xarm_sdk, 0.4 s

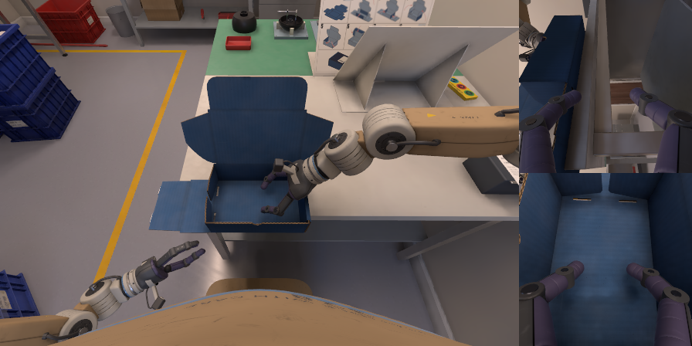R 352 -15 839, 0 64 -77, 100 -1 0, 50, tips 0 -34 146, 0 33 147. L 247 169 741, 50 -87 0, 0 0 -100, 57, tips 0 37 146, 0 -37 146. Base. Head 0 56. Camera 92 1 1338, 56 0 -83, 0 -100 0
right.set_servo_cartesian([351.8, -15.0, 839.1, -179.8, -40.0, 89.5])
right.set_gripper_position(337)
right.move_thumb(0.0, -33.6, 145.9)
right.move_index(0.0, 33.0, 146.9)
left.set_servo_cartesian([246.6, 168.6, 740.9, -90.1, -0.2, -150.3])
left.set_gripper_position(385)
left.move_thumb(0.0, 37.2, 146.2)
left.move_index(0.0, -36.5, 146.1)
base.move(0.0, 0.0, 0.0)
head.move(0.0, 56.1)

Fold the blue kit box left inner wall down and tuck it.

right.set_servo_cartesian([351.8, -14.9, 810.0, -180.0, -39.9, 90.0])
right.set_gripper_position(338)
right.move_thumb(0.0, -33.6, 146.3)
right.move_index(0.0, 33.1, 146.9)
left.set_servo_cartesian([287.6, 167.9, 749.0, -89.9, 0.2, -150.3])
left.set_gripper_position(387)
left.move_thumb(0.0, 37.5, 145.9)
left.move_index(0.0, -36.8, 146.2)
base.move(-0.1, 0.0, 0.0)
head.move(0.1, 56.0)
